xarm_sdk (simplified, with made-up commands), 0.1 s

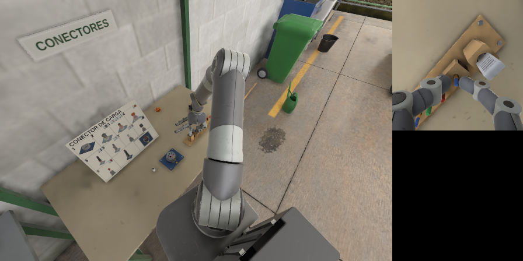R 558 -261 65, 4 6 -100, 56 83 7, 10, tips 0 -22 175, 30 125 157, 0 12 178, -30 124 158. Base. Camera 1 114 943, 50 -34 -80, -57 -82 0
arm.set_servo_cartesian([557.8, -260.7, 64.8, 175.9, -0.1, 146.1])
arm.set_gripper_position(58)
arm.move_thumb(0.0, -21.8, 175.4)
arm.move_index(30.3, 124.7, 157.0)
arm.move_middle(0.0, 11.9, 178.1)
arm.move_ring(-30.3, 124.1, 157.6)
base.move(0.0, 0.0, 0.0)

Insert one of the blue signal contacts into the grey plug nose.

arm.set_servo_cartesian([557.8, -260.8, 65.3, 175.9, -0.1, 146.1])
arm.set_gripper_position(14)
arm.move_thumb(0.0, -17.8, 175.9)
arm.move_index(30.3, 125.0, 157.1)
arm.move_middle(0.0, 6.9, 178.1)
arm.move_ring(-30.3, 124.6, 157.1)
